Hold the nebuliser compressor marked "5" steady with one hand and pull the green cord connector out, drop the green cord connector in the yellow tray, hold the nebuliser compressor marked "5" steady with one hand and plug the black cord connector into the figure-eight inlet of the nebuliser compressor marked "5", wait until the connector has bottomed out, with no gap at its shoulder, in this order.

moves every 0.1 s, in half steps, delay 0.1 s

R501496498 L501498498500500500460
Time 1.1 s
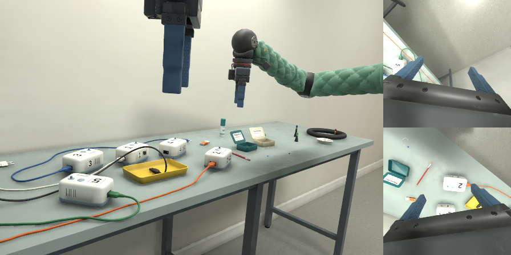C512 R543536522500600500493500400110e636516600 L494512349500600500493500400110e581484261

R494500492e481504492 L500502503502500501460
R480504480e465494486 L498510512500500503460
R458510462502502501500e441502474 L493520523500502506460
R437516447e417514459 L489532535502502510460
R422522432500502503500e403504450 L486542548503502513474
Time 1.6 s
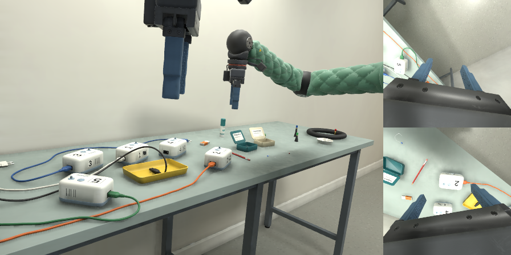C512 R534539515500600500493500400110e626516596 L492517355496600501493500400047e579486263

R416522429500504503500e404502446 L484548557501502514500
R414522428e402512436 L483548561501504517500
R414524428500502503500 L481550563501504517500
R414524428500504506500 L483550564503502515500
R414522428 L483552564504502517500
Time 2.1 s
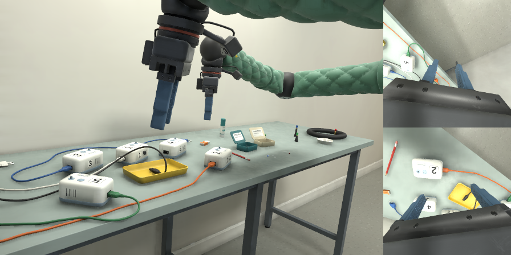C512 R510546496498600501489500401110e602519580 L486532372482598502490500400042e573492270

R413524427499502504500 L481550563504504517500
R413522427499502504500 L481552563503504515500
R414522428502504504500 L481550563501504517500e470526542
R414524428502504504500e424512407 L483552564501502517500
R414524428 L482550565503502515500
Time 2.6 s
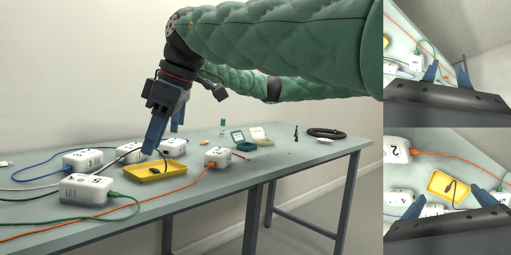C512 R486554476497600501487501401110e581522558 L480547389468595505487501401042e566499279

R413518429499502504500 L482548565504504517500
R413528427499504504500 L483554564503504518500
R411524428500504506500 L481552563501502517500
R413524429 L480550564503502515500
R413524429499502504500 L482550565503504515500
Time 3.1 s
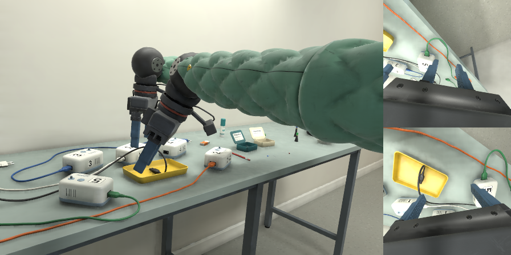C512 R462561457495600501484501401110e566521532 L474562407455589508484501401042e560508291

R413524429499504504500 L483548564501504517500
R415522431500504506500 L484548562501502517500
R418522433 L485544558503502515500e482536553
R424520438502502504500 L489536548503502513500
R440514450 L490526536502502510500
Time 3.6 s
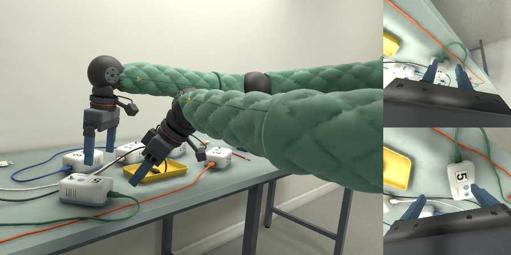C512 R438569438493600502482500402110e554517498 L469575422443582511482500402042e555516303

R463508469499502504500 L495516525502502507500
R482502487499502504500 L498506514
R494498498 L502502510
R500498500 L503498505499500502500
hold
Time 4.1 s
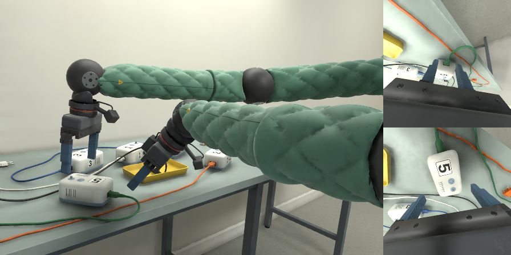C512 R432570433491600502481500402110e553515488 L468578426441580512481500402042e554519306

hold
hold
R504496501 L502498501
hold
L503496503
L505494504
